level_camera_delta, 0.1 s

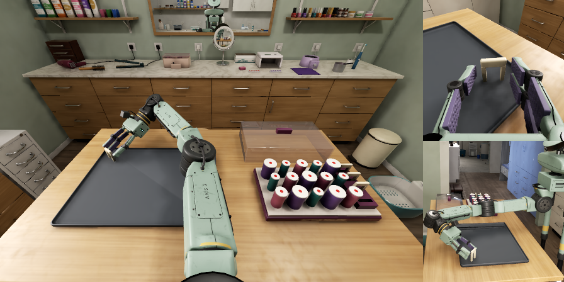R -377 427 481, -59 42 -69, -76 0 65, 52. Base. Camera 473, 0 63 78, 100 0 0

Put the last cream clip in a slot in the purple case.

R500487500500500500500 B500500500
